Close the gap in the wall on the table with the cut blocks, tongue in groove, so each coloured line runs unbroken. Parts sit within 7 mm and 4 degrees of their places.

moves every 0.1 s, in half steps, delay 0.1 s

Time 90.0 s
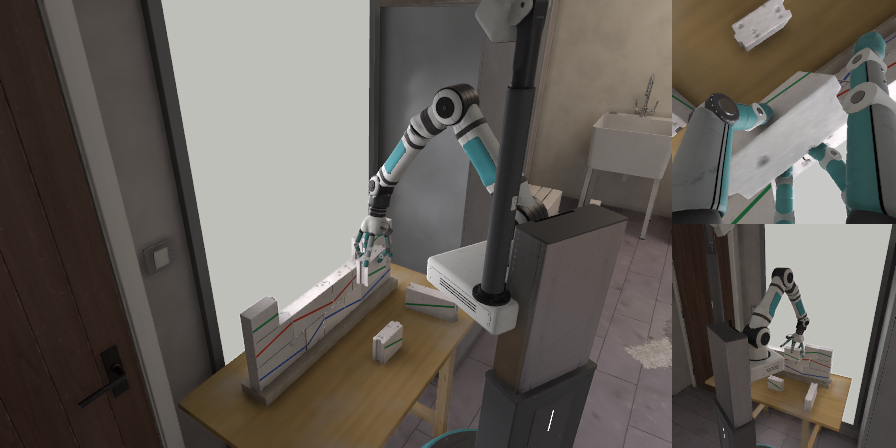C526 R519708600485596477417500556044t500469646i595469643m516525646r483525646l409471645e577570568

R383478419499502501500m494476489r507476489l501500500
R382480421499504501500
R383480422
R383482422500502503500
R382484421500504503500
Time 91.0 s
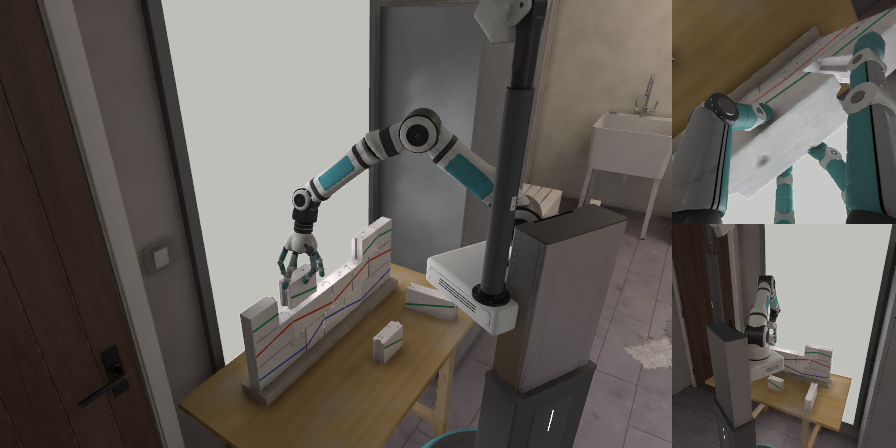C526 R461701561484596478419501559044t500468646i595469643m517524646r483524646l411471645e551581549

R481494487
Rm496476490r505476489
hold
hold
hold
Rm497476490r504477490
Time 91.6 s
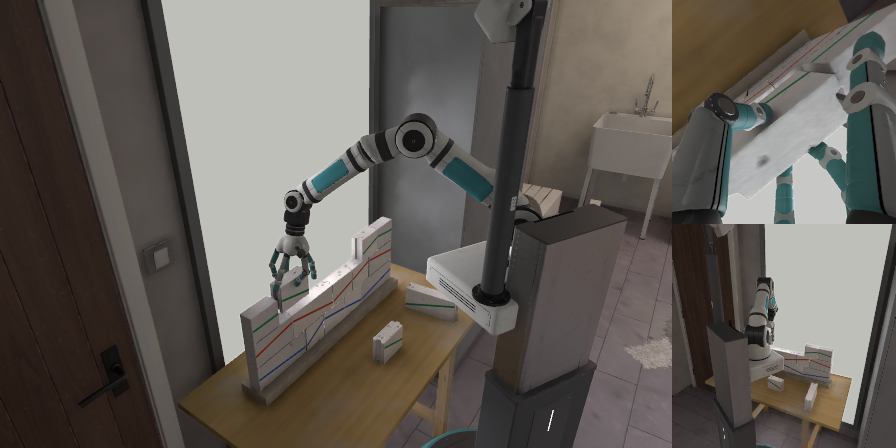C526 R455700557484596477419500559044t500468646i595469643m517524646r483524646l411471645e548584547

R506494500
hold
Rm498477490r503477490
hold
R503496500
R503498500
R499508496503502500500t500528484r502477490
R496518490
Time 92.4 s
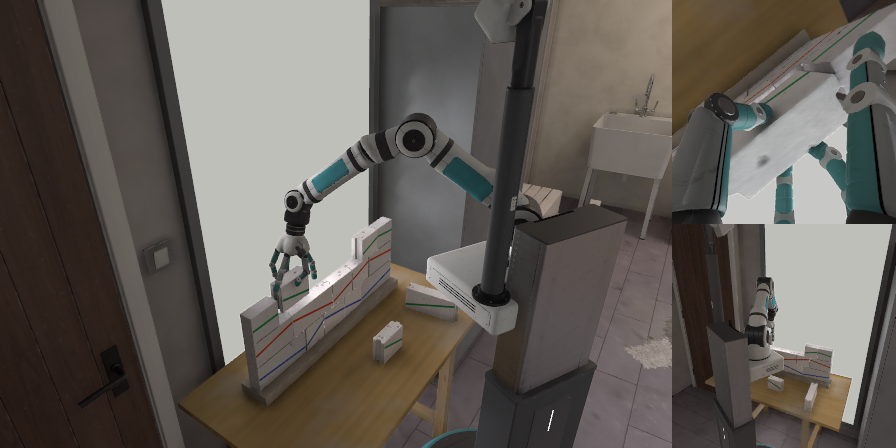C526 R455700557484596477419500559045t500468646i595469643m517524646r483524646l411471645e548584547

R493522487
R493522487
R496520487
R497514489t500530484m499476490r502477490
R499508493
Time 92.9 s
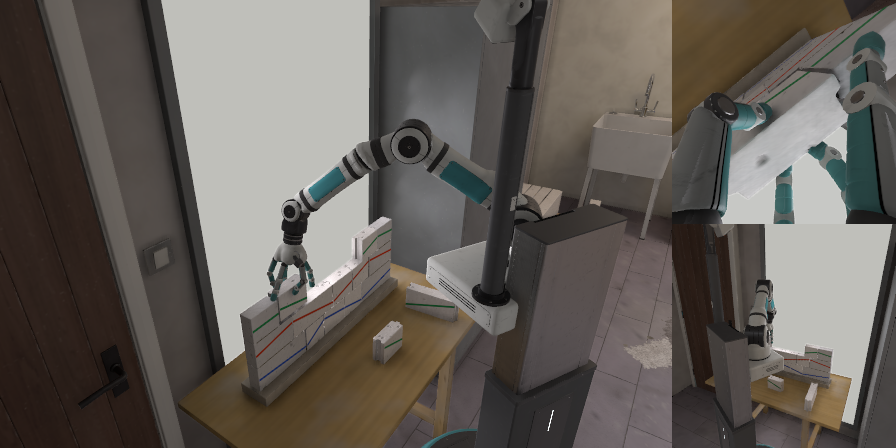C526 R453707554484596479420500560045t500468646i595469643m517524646r483524646l411471645e545588546

R501506499
hold
R504498499
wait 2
Rt500523489i504499498m496483493r504484493
Rt500508497i501500499m500494498r500494498
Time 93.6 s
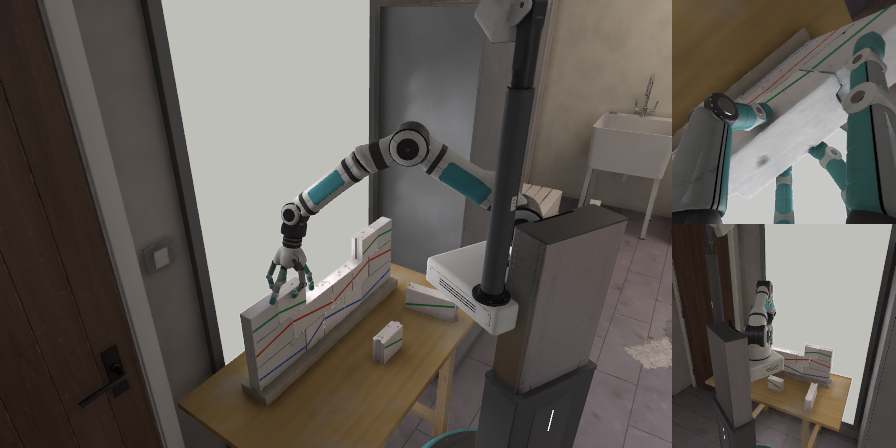C526 R452709554484596479420500560045t500468646i595469643m517524646r483524646l411471645e544589546

R503496497t500499500i499500500m501500500r499500500
Rm501500500r499500500
R501494499i497501502m501500500r499500500
R503492500t500500499i499501501m501500500r499500500
R503480500t500498500i501500500m504503500r497503500l496499498
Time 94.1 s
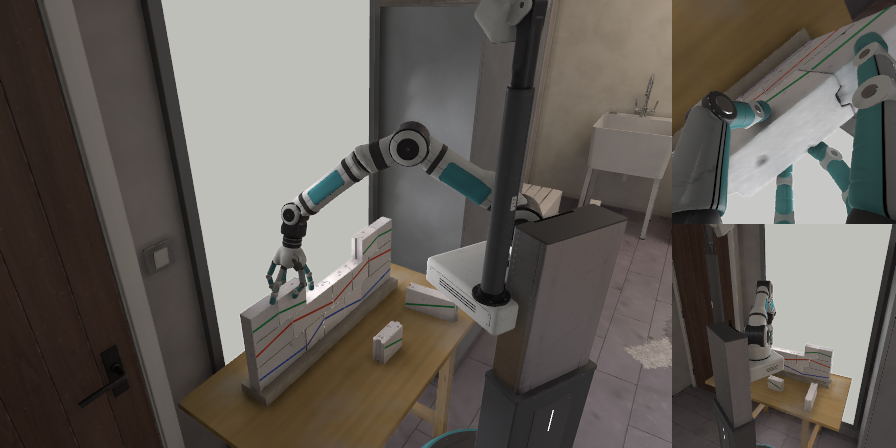C526 R452709553484596479420500560049t500466647i594469643m517526646r482526646l411471645e544589546

R504466499t500493500i509497494m507507500r494507500l490497495
R510444498501500499500t500489500i510496493m508509500r493509500l487496492
R521428501507500496500i512496490m506508500r494508500l484495490
R545436505515500490500t500496500l486496490
R572460506522500483500i506498495l490497492
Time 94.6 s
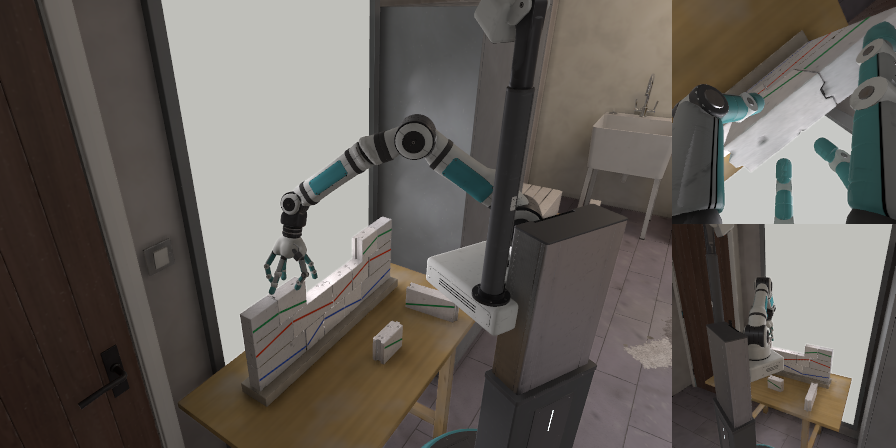C526 R454698554485597481420499560070t500455646i602467638m525534647r475534646l398467638e548583544

R599492510529502476500
R616520513534502474500i505498496l497499497
R620542514532502476500
R619552516528502477500
R616562513524502479500i504499496
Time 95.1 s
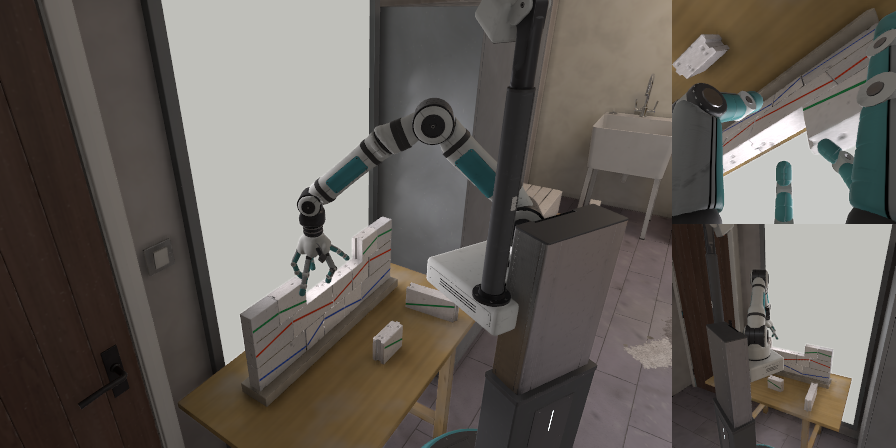C526 R479698557503600506421499561074t500455647i608465634m527536647r474536646l388464629e557573539

R613570513520502483500i504499496
R610576513514500489500
R606578514510500493500
R601582514
R596588513501502499500
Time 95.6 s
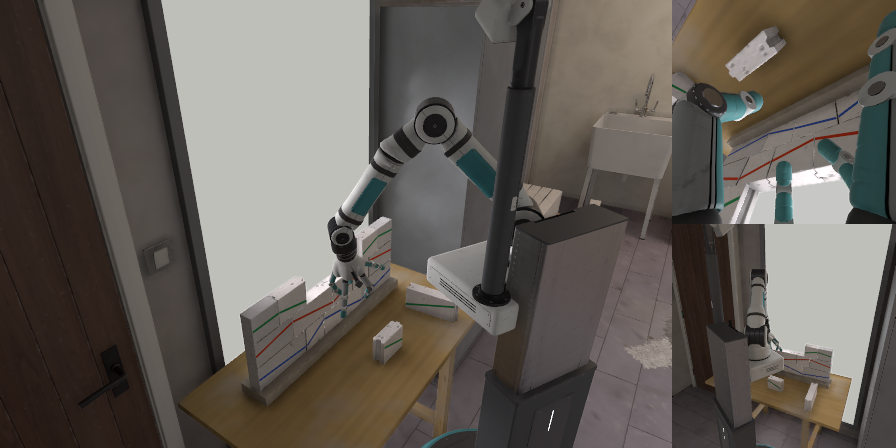C526 R509717562516596521421500561074t500455647i609465633m527537647r473536646l388464629e557573538

R589596512
R582600510
R565598508
R548590505
R527568504
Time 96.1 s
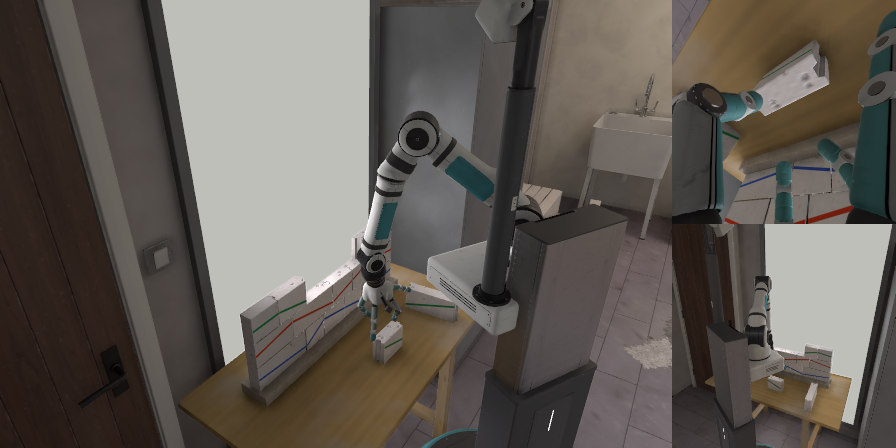C526 R531742565518596522422500562074t500455647i609465633m527537647r473536646l387464629e548584544

R513544501
R504520499
hold
hold
hold
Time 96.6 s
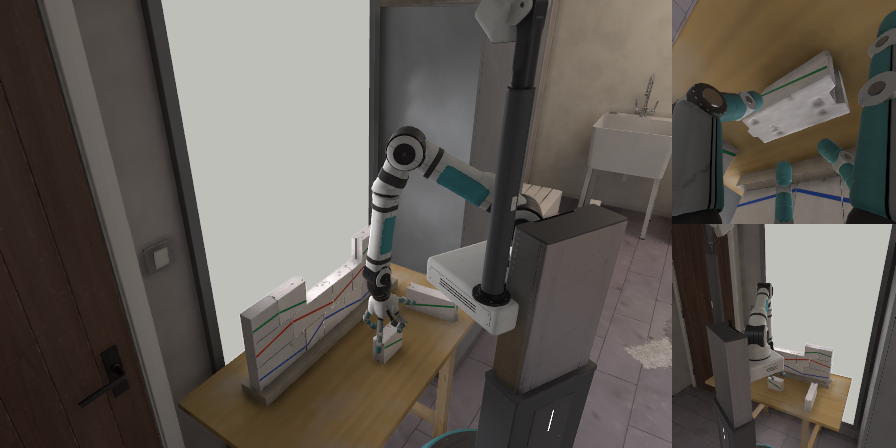C526 R534753565517596522422500562074t500455647i609465633m527537647r473536646l387464629e542593547

R503514500t500503500m498497500r502498500
R504530501t500507500m496494500r504495500
R504544501t500510500m494492500r506492500
R503546500t500511500m493491500r506491500
R501536499t500511500m493491500r507491500
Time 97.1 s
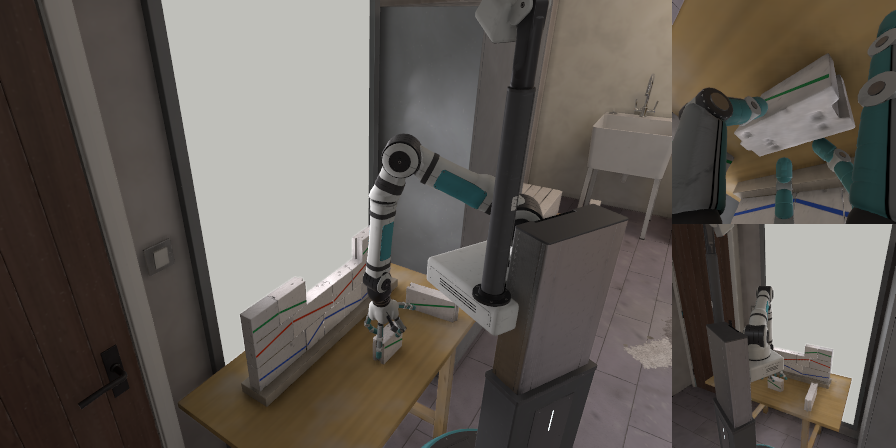C526 R534761565518596522422500562059t500463647i609465633m522530647r478531646l387464629e539598548

R501520499t500504499m498497499r502497499l500500501
Rt500512494i502499498m494491495r506491495l503501503
Rt500523488i499500501m490483491r510484491l506502505
R503500500t500528484i496501503m488480488r513480489l506502505
Rt500527485i495502504m489480489l506502505
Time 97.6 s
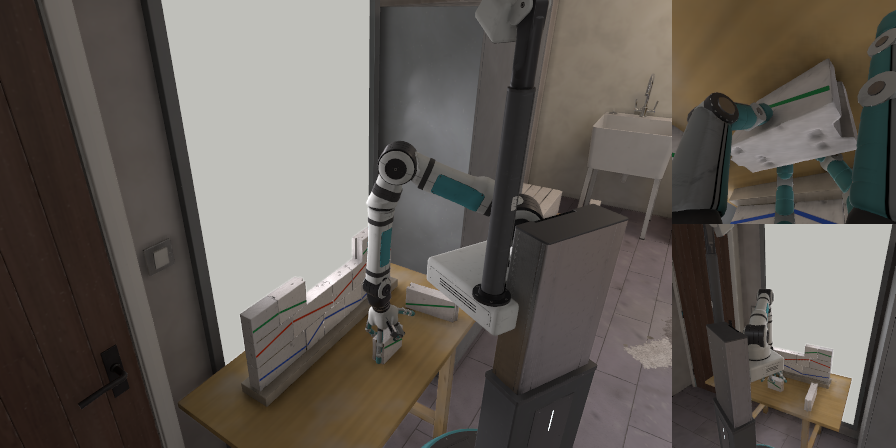C526 R534765565517596522422500562046t500469646i608465634m517526645r483526645l391465633e537603548

R503494500t500528485i495502504m489479489r511480490l506502505
R503480500t500527485i494502504l506502504
R501460501i494502504r510479490l506502504
R494428509m490478489l507502504
R488404521i495502503l507502504
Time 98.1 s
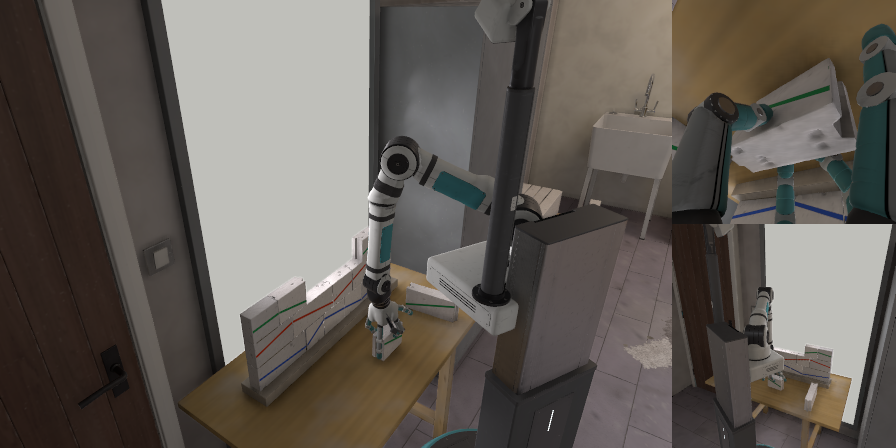C526 R534759566517596522422500562045t500469645i599468640m516525645r484526645l400468639e539600548

R475388540r509479489l507502504
R464386554i496501502l506502503
R455390563i496501502m490478489l505502503
R453394568
R450398571500498500500i497501501m491478489r508478489l502501501
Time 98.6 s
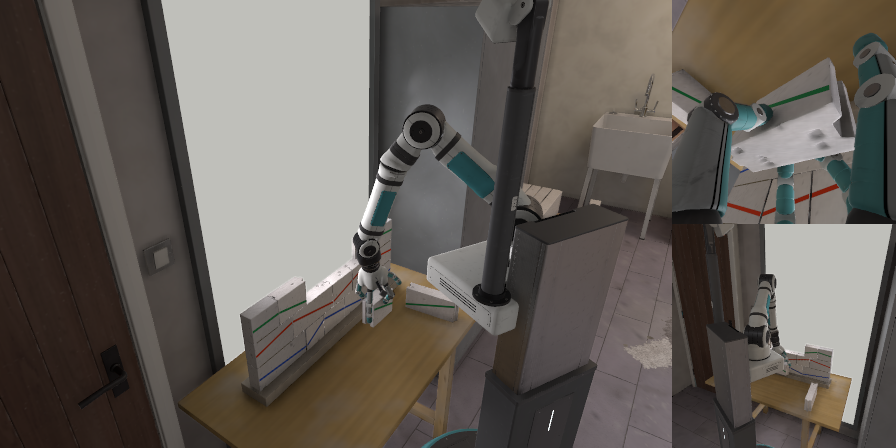C526 R525731579517596522422500562045t500469645i593470643m517525645r484525645l409471644e553580550

R447400574
R447404577i497501501
R444408580
R444414583501498499500
R444424583
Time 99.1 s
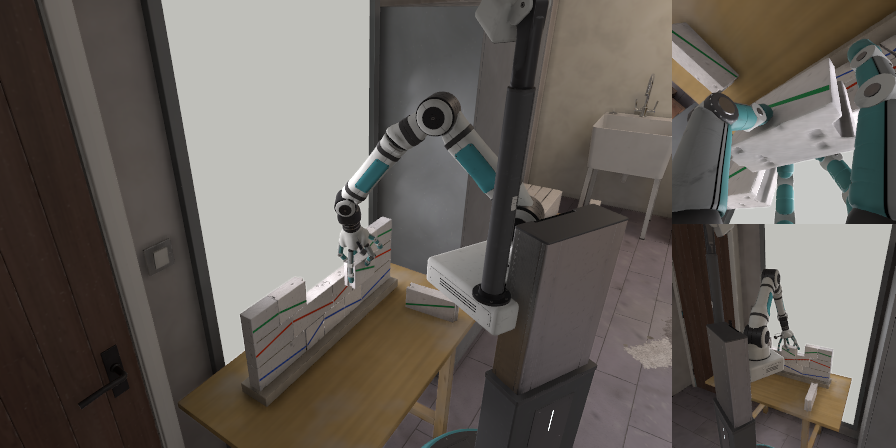C526 R510706599517596521421500561045t500469645i589471645m517525645r484525645l411471645e563572554

R451448573t500528485m492477489r507477489
R460472558
R476498536
R489512517
R499512504
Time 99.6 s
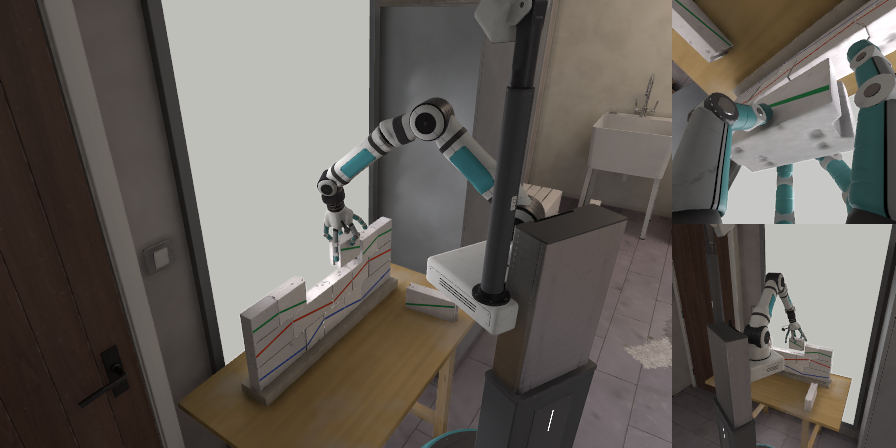C526 R499699615518596521421501561045t500469646i589471645m517525645r483525645l411471645e560577560

hold
Rm493477489r506477489
hold
R503498500
R506508503501500501500
R510520507m494477489
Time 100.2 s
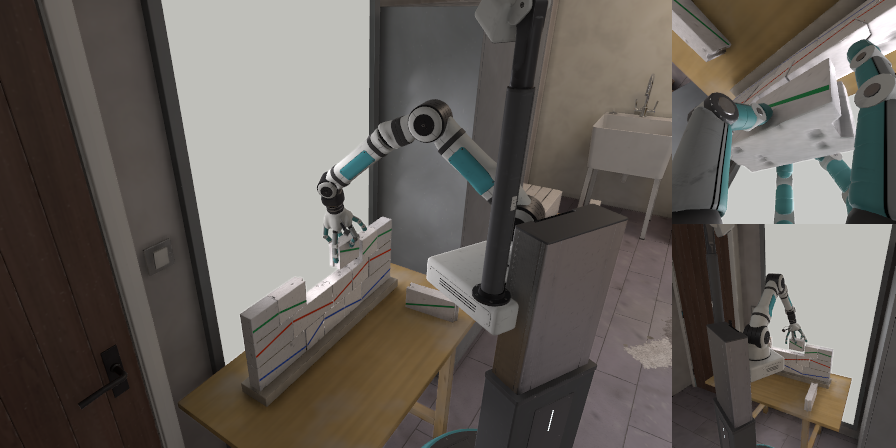C526 R499700615517596522421500561045t500469646i589471645m517525645r483525645l411471645e559579560

R513526513
R513524513501500499500
R513520510
R510514507m495477489r505478489
R507510504
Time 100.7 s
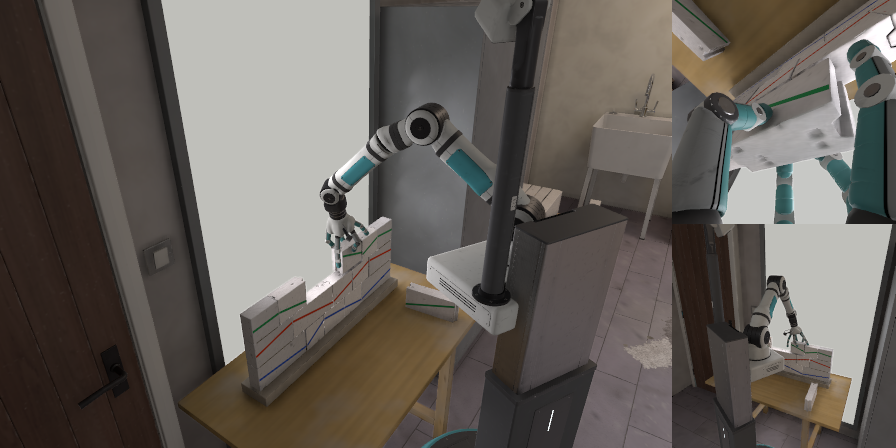C526 R501707618518596523421500561045t500469646i589471645m517525645r483525645l411471645e558581563

R504508501
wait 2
Rm495477490r504478490
hold
R504500499t500522489m493485493r506485493
R504498499t500508497m499494498r501494498
Rt500499500m501500500r499500500
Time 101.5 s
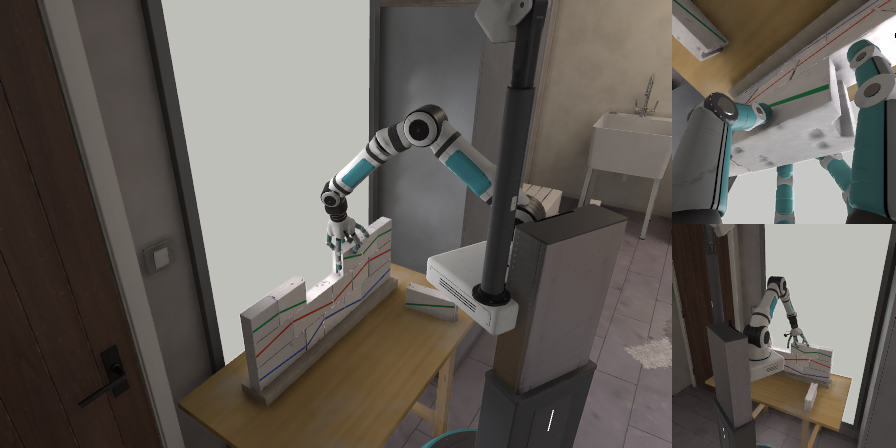C526 R502709619518596523421500561045t500468646i589471645m517525645r484525645l411471645e557583564

R503496500r499500500
Rt500499500m501500500r499500500
R503494500m501500500r499500500
R504490499t500498500m502502500r498502500
R504480499t500494500i508497496m505507500r494506500l492497496
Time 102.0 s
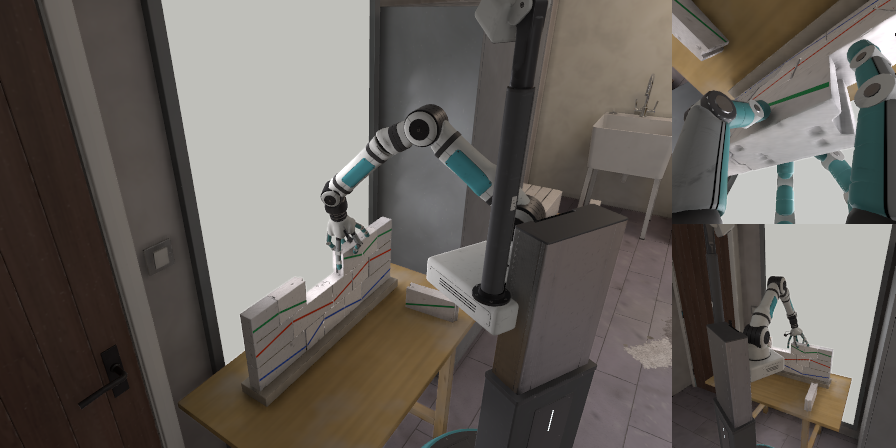C526 R502708619518596523421500561050t500465646i589471645m519526646r483527646l411471645e557582564

R504466499499500501500t500490500i513496492m507510501r492509501l487495492
R511442500496504504500t500488500i513496492m508511501r491510501l487495492
R524426501493510507500i512496491r493508501l488496491
R554438502486526514500i509497494m504505500l491497493
R585466505479542521500i507498495l493498495
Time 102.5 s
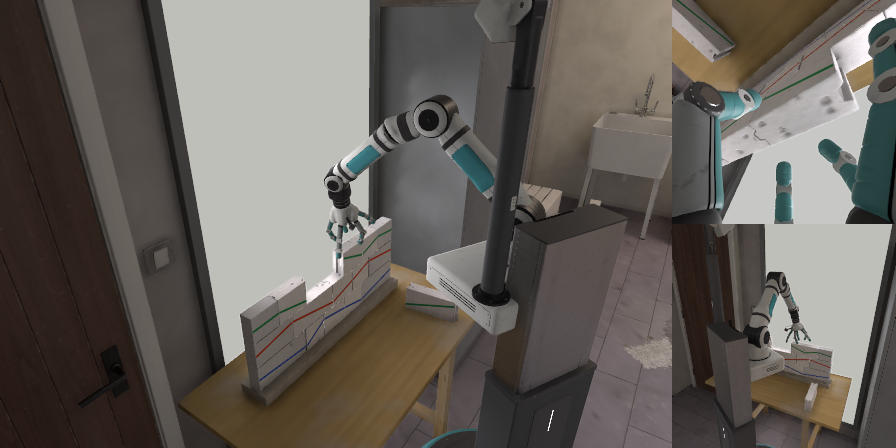C526 R505696619515597518424499565079t500452646i605466635m527538647r472538647l395466635e563576562

R613500507478556523500i505498496
R627524507482564521500i504499497l496499497
R630544504490566516500i503499497r500501500
R627554501497564509500
R622562501500562503500
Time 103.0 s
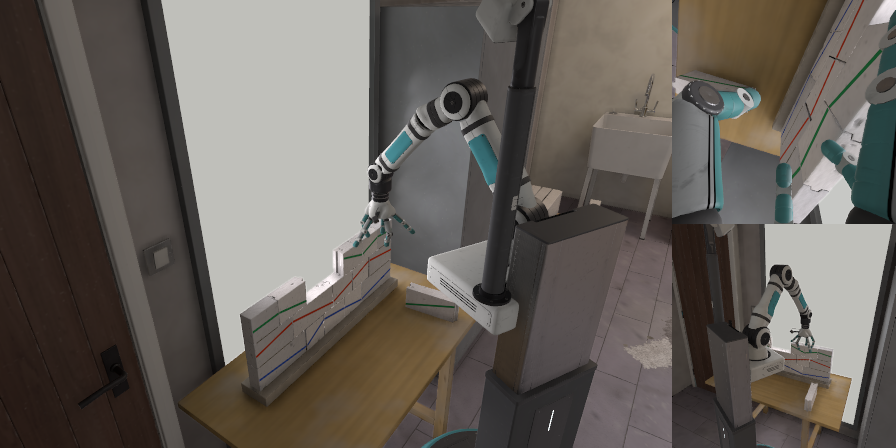C526 R532699620501600501463500593082t500451646i613463629m529540647r471539647l388464630e581566565

R617568503499560499500i504499497
R616574504499558496500i504499496
R613578504501558493500i503499497
R609584503500556492500
R602588502498552490500
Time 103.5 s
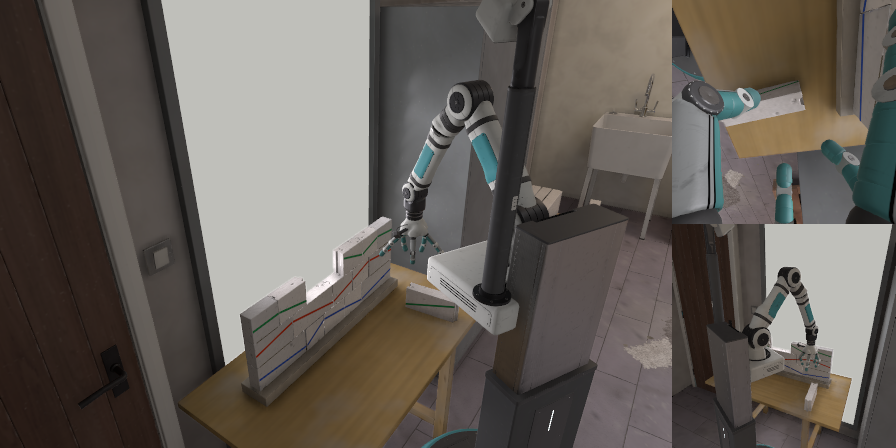C526 R565720621503600499523500597082t500451646i613464629m529540647r471540647l388464630e588569575

R588588502497544489500
R571584502497534492500
R545566502499522496500
R523544500500510497500
R507520499
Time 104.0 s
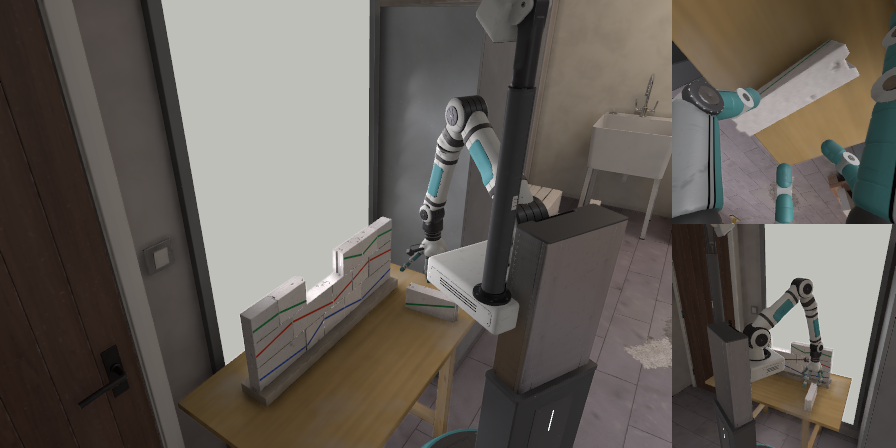C526 R584741622508599494553501585082t500451646i613464629m529540647r471540647l388464630e591582591

hold
R501498499500500500500
hold
hold
R501516499t500501500m499499500r501498500
R501538499t500505500m497496500r503496500
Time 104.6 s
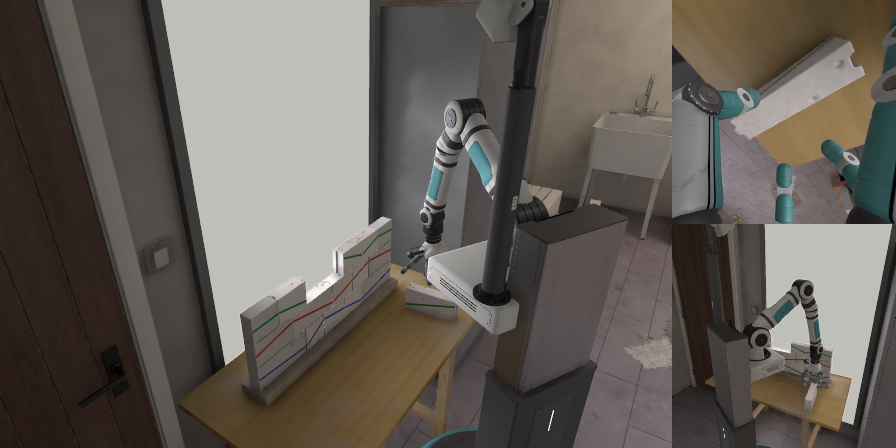C526 R584743622509599494554500584082t500451646i613464629m529540647r471540647l388464630e591584593

R503560500t500508500m495493500r505493500
R503574500t500510500m494491500r506491500
R503574500t500511500m493491500r507491500
R501562499t500511500m493490500r507490500
R501540499t500503500m499498500r501499500
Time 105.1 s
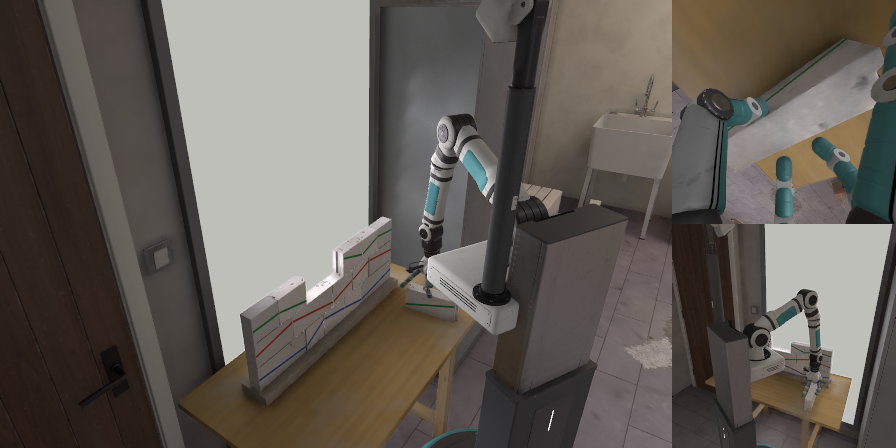C526 R584760622509599494554500584057t500464646i613464629m522530647r479529647l388464630e588598601

R503520497t500507497i497501502m496495497r504495497l502501502
R503506500t500516492i494502505m492489493r508488493l505502504
Rt500526486i494502505m486481489r514480489l506502505
Rt500526486i494502505m487481489r513480489l506502505
R501498499t500526486i494502505m489480490l506502505
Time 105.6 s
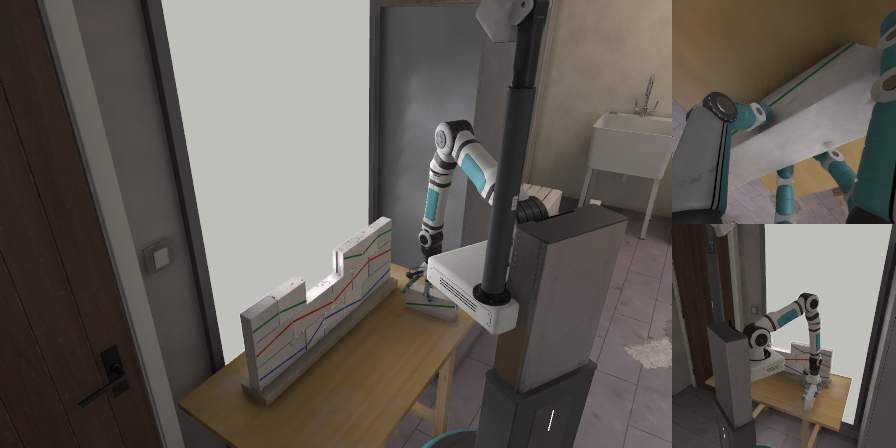C526 R584765622509599494553500585045t500469645i608465633m516526645r484525645l393465634e587603603

Ri494502505l506502505
Ri494502504m491479490r511480489l506502504
R500498497i494502504l506502504
Ri494503504r510479490l507502504
Ri494503504m492478490
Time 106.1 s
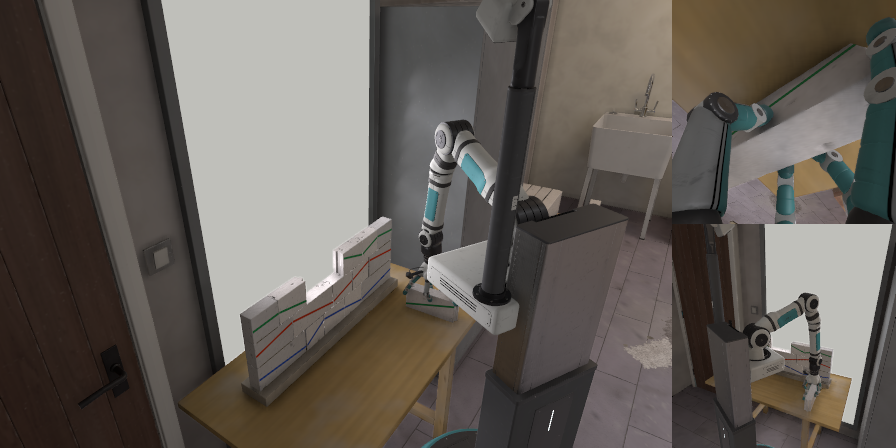C526 R584765622509599494554500584045t500470645i602466637m516526645r484526645l398467638e587603603

hold
R501498499i494503504r510479489l506502504
Ri494503504l506503504
R501488499i494503504m493477489r509478489
R503470500
R500438500i494504504
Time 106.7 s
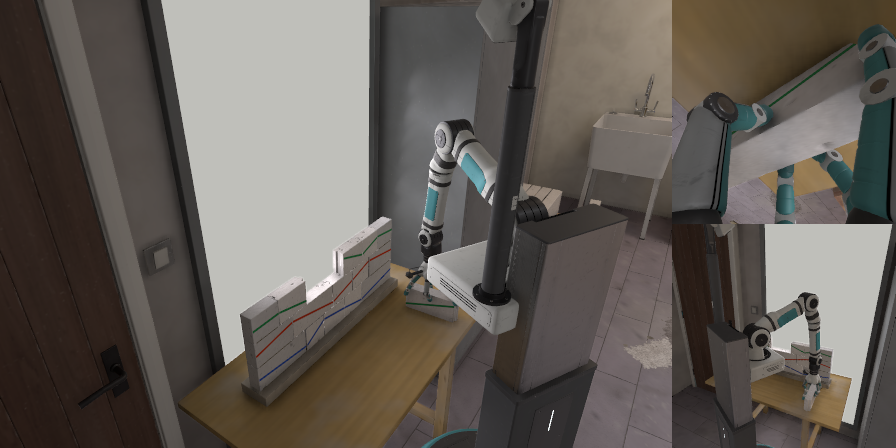C526 R584763621509599494554500584045t500470645i597466640m516526645r484525645l399466638e587602603

R499402499500498500500
R493374496501496501500
R484362493501492501500i494504504m494476489r509478489
R474362489501488501500
R463366486500486503500
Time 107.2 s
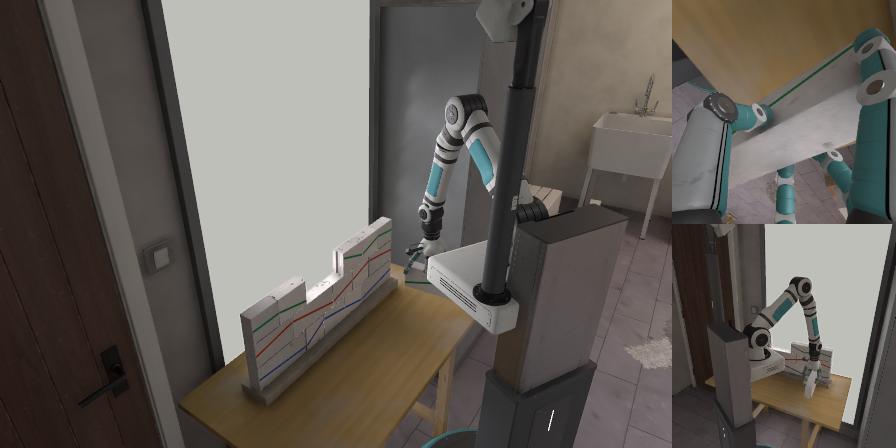C526 R582739621508600496551500586045t500470645i595467642m516526645r484525645l399466638e591581590

R450372482501480504500
R438378478500474506500
R428386474501470507500m495475489r508478489
R418394470501466507500
R406406467500460506500
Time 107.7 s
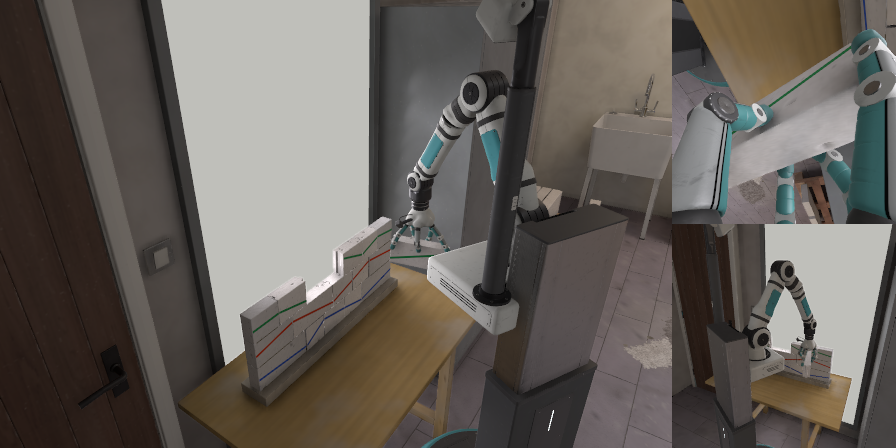C526 R565703615504600499529499596045t500470645i593467643m516526645r484525645l399466638e594561565

R396416466500456506500
R388428463500454506500
R384438462499452504500m496475489r507478489
R379448460497450503500
R376458458499450501500
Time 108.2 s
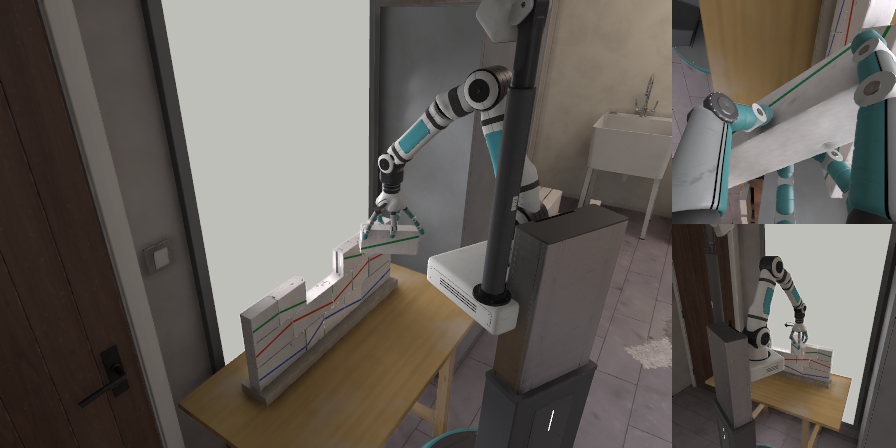C526 R536684605501600500488500599045t500470645i593467643m516526645r483525645l399466638e593556551

R374468458500448500500
R372476456501448499500t500526486m497475489r506478489
R372486456503448497500
R371494455504446496500
R378502456506448494500
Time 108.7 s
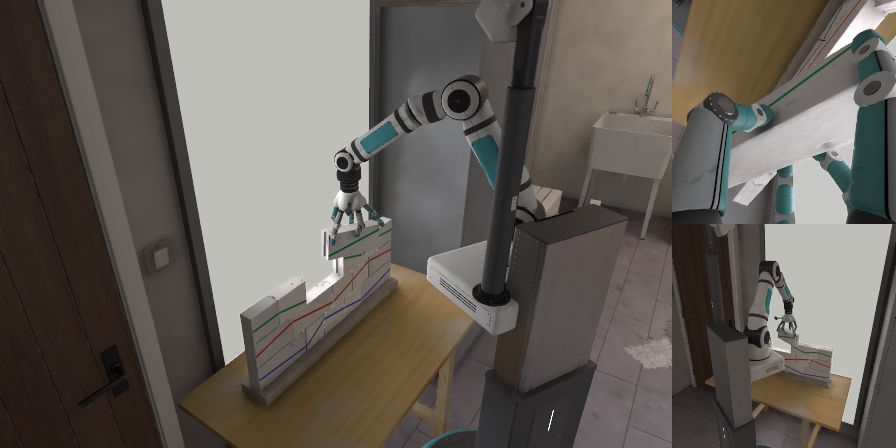C526 R502678594503600502444500583045t500470645i593467643m516526645r483525645l399466638e578561550

R388510460506454494500
R413516468504464496500m498474489
R445518479504476499500
R476512490503488500500
R496502496
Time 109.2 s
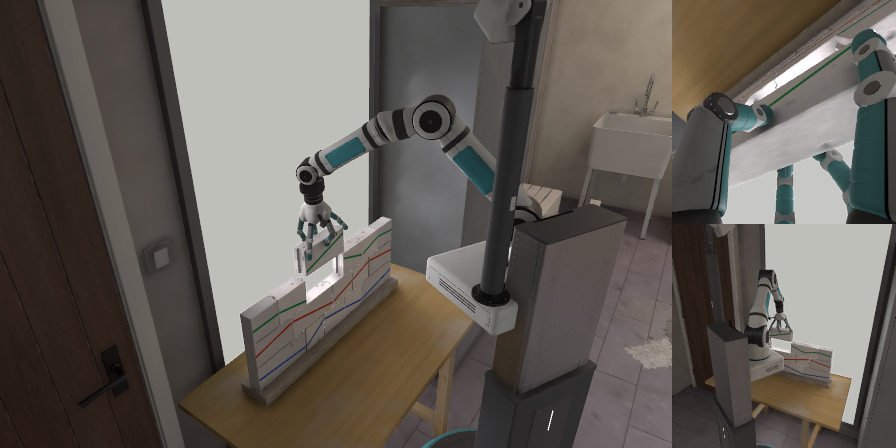C526 R478682586507599508420501560045t500470645i593466643m517526645r483525645l399466638e560573549

Rm499474489r505478490l506503504
hold
hold
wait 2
R504494501
hold
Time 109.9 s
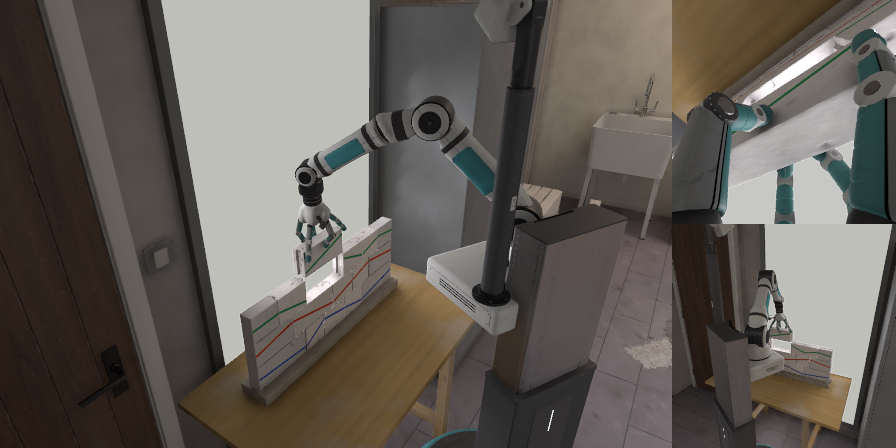C526 R477683586507599509419500559045t500470645i593466643m517526645r483525645l399466638e559574549

hold
hold
R504496499t500527485m500473489r504478490
R504500499503498503500
R504502499
R503504497501500501500
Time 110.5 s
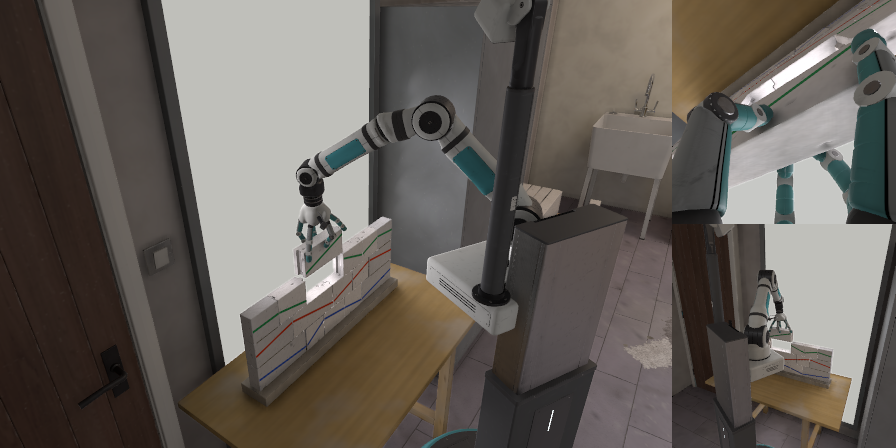C526 R478684586505599510419499558045t500470645i593466643m517526646r483525645l399466638e559573549

R501504499
R503506500
R504506499
R504506499m501473488r503478490
R504502499
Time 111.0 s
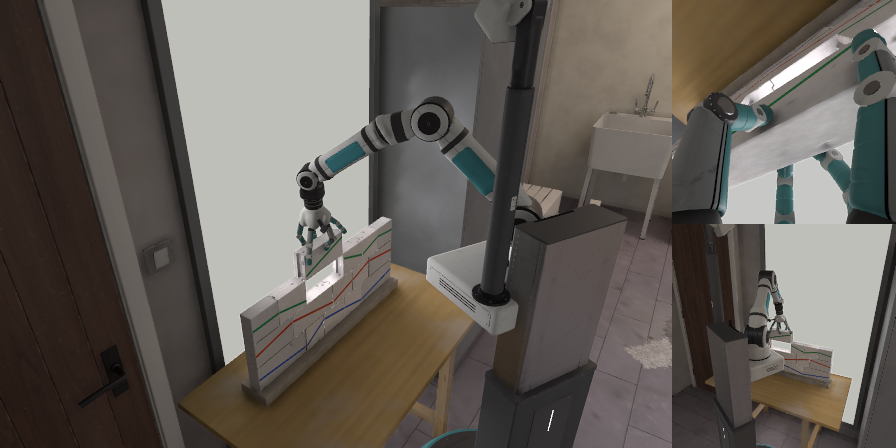C526 R478687586505599510419499558045t500470645i593466643m517526646r483525645l399466638e558574549

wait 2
R501494499
hold
R501502499
R503514500
R504528499m502473488r502478490
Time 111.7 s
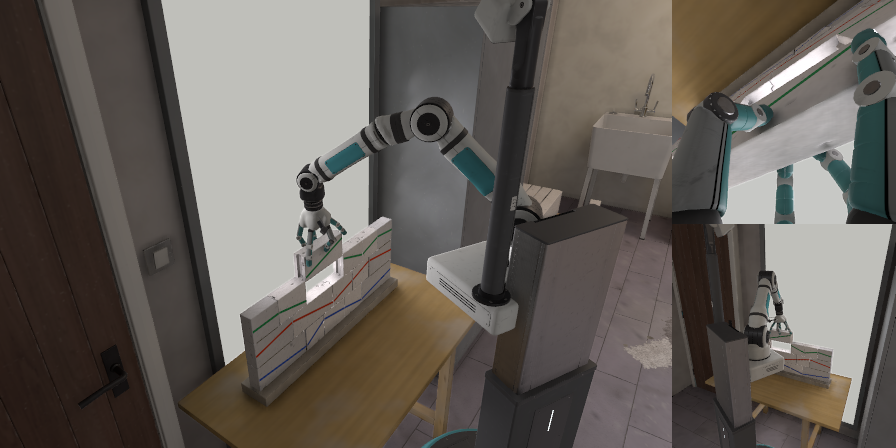C526 R477688586505599510419499558045t500470645i593466643m517526645r483525645l399466638e558575549

R504542499
R503552497
R501554499
R503550500
R503540500501500501500
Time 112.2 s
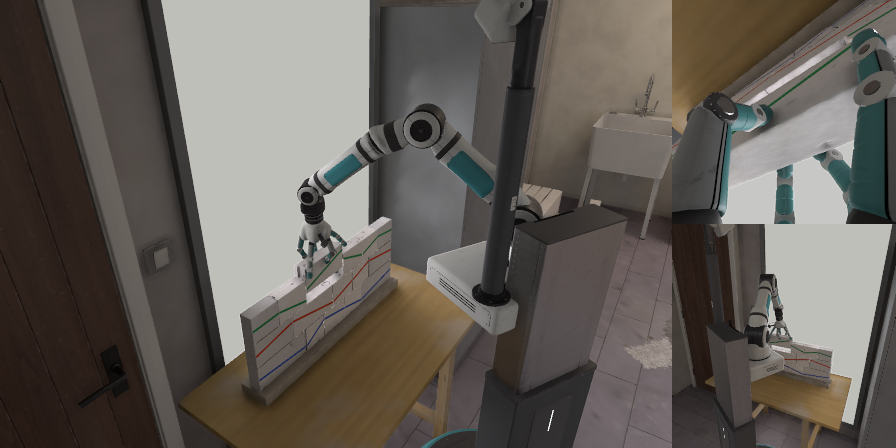C526 R477700586506599510419499558045t500470645i593466643m517526645r483525645l399466638e553580551

R504530499
R503520497t500526486m503472489r501478491
R504510499
hold
hold
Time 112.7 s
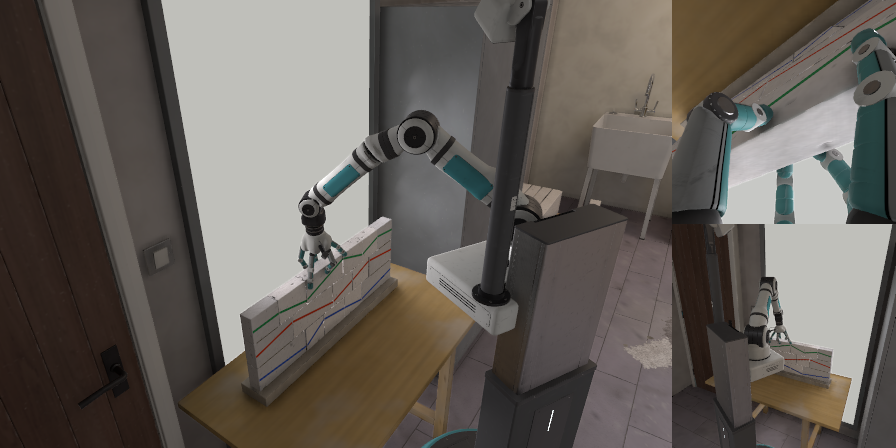C526 R477709586505599510419498558045t500469645i593466643m517526645r483525645l399466639e550583552

Rt500514494i498502501m497487495r503490496l503501502
Rt500499500i500500501m500499500r500499500l499500500
Ri501500500m501500500r499500500l500501500
R501494499i499501500m502500500r499500500l500501500
Rt500500499l501501500
R501490499t500499500m502500500r499500500
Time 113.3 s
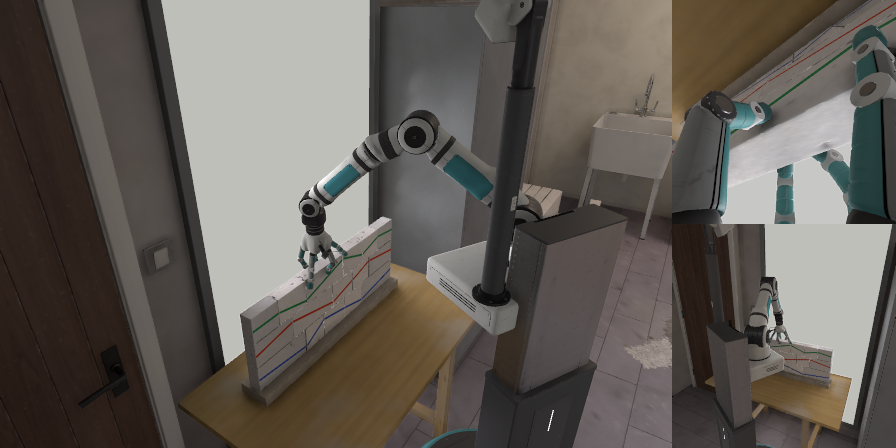C526 R478709586505599510419498558049t500467645i595465642m517528646r482527646l398466638e550583552

R504478499t500495500i502500499m504503500r496504500
R506464497t500489501i507501497m508508500r492509500l496500497
R514450491t500489501i516498490l492498495
R527442481t500494501i515498490l492498494
R556438460i512498491l493498494
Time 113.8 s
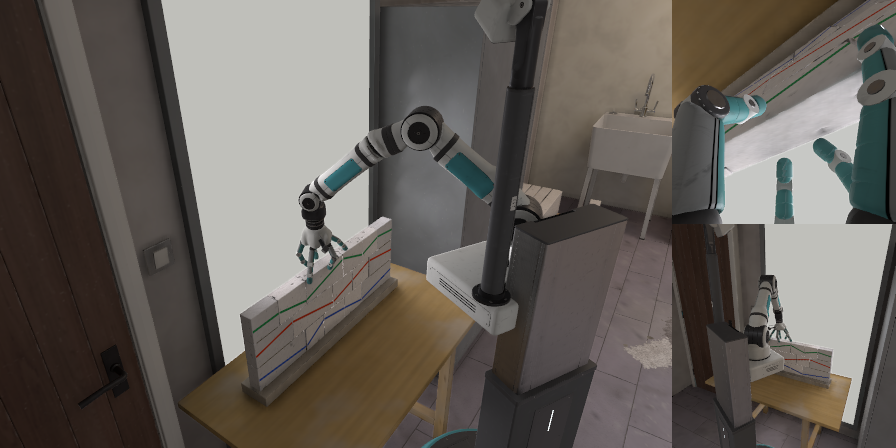C526 R478703586505599510419498558065t500459646i597466641m523533646r477533646l397466637e553580550

R583442438i506499495
R597448427i503499497
R594460432i502499498l493498494
R572474450
R545486468l496499496
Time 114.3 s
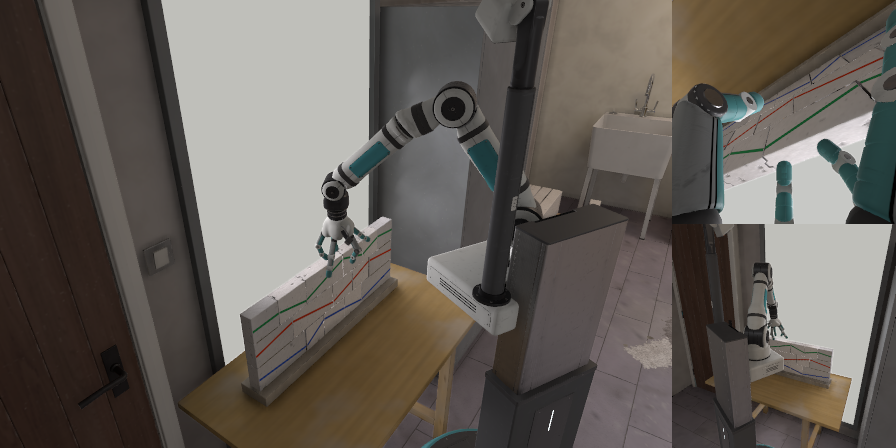C526 R498688571504599511419497558073t500456646i612464630m526536646r474536646l391465633e572563541

R522494483l498499498
Rl498499498
hold
Rl499500499
hold
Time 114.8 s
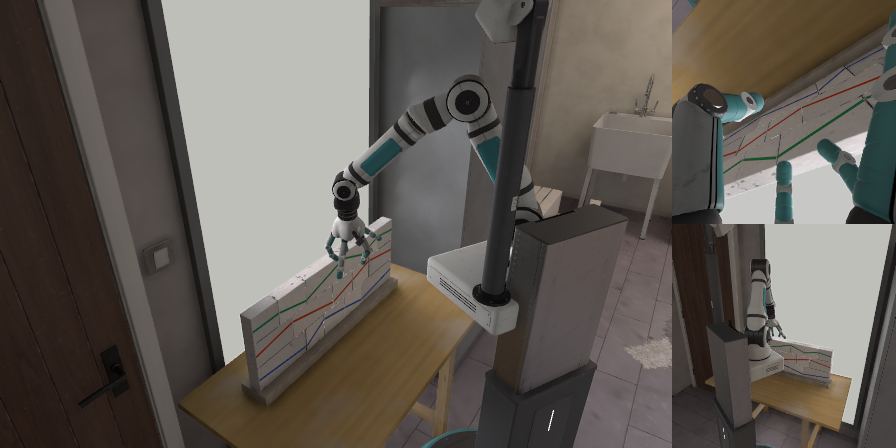C526 R503686567505599511419498558073t500456646i613463629m526536646r474536646l387463629e577560538

hold
hold
hold
hold
hold
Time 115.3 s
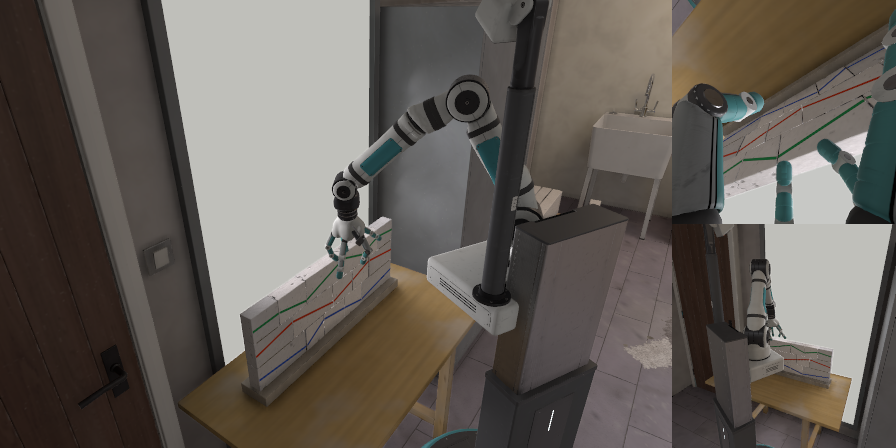C526 R504686567505599510419498558073t500456646i613463629m526536646r474536646l388464630e577560539

hold
hold
hold
hold
hold
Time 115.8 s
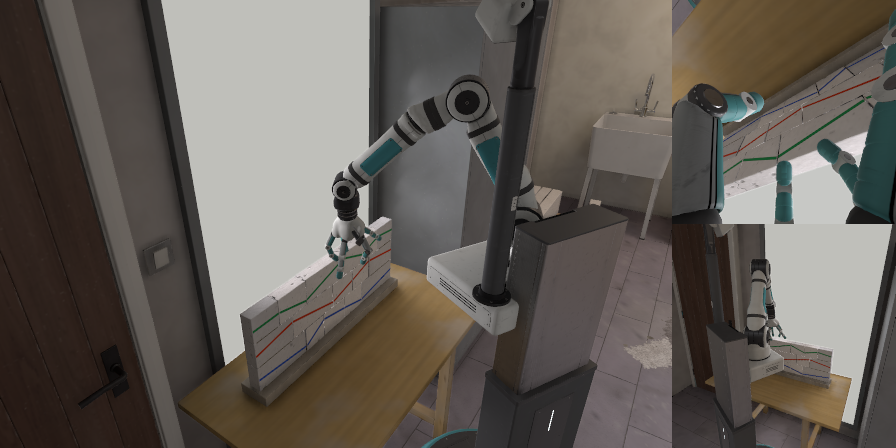C526 R504687567505599510419498558073t500456646i613463629m526536646r474536646l388464630e577560539

done
